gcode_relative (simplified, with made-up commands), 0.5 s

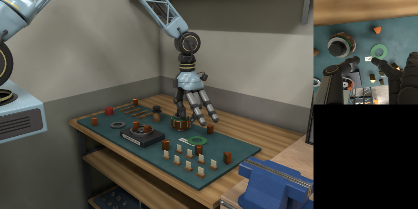R 713 -88 101, -1 -4 -100, -9 -99 4, 32, tips 0 -29 176, 30 121 160, 0 27 178, -30 121 160. Camera -25 -826 497, 59 74 -32, 78 -63 -3

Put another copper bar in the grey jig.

G91 G1 X71.8 Y-36.7 Z-15.7 A-0.4 B0.0 C-4.3 S32.3
M100 (index) 0.0 -1.2 1.0
M100 (ring) 0.0 -1.2 1.0
